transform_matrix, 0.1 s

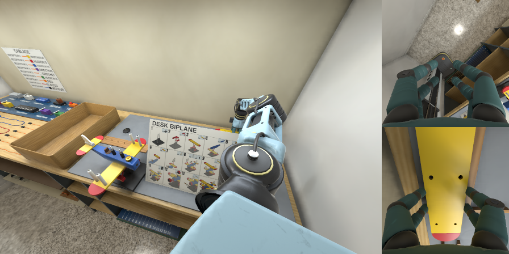R 160 -770 34, -1 0 -100, -26 97 0, 68, tips 19 -41 131, 19 43 132, -19 43 132, -19 -41 131. L 358 354 326, 0 0 -100, 80 -60 0, 26, tips 19 21 131, 19 -21 131, -19 -21 131, -19 21 131. Base. Head -60 40. Camera 94 -76 625, 38 -67 -64, -87 -49 0
right matrix: -0.967 -0.256 -0.005 0.160 -0.256 0.967 0.000 -0.770 0.005 0.001 -1.000 0.034; gripper: 0.068; thumb: 0.019 -0.041 0.131; index: 0.019 0.043 0.132; middle: -0.019 0.043 0.132; ring: -0.019 -0.041 0.131
left matrix: 0.603 0.798 -0.002 0.358 0.798 -0.603 0.001 0.354 0.000 -0.003 -1.000 0.326; gripper: 0.026; thumb: 0.019 0.021 0.131; index: 0.019 -0.021 0.131; middle: -0.019 -0.021 0.131; ring: -0.019 0.021 0.131
base: 0.000 0.000 0.000
head: -1.054 0.692

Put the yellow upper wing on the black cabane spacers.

right matrix: -0.967 -0.256 -0.006 0.160 -0.256 0.967 -0.001 -0.769 0.006 0.001 -1.000 0.049; gripper: 0.052; thumb: 0.019 -0.021 0.128; index: 0.019 0.009 0.126; middle: -0.019 0.010 0.126; ring: -0.019 -0.009 0.124
left matrix: 0.603 0.798 -0.002 0.359 0.798 -0.603 0.001 0.354 0.000 -0.003 -1.000 0.326; thumb: 0.019 0.022 0.131; ring: -0.019 0.020 0.130
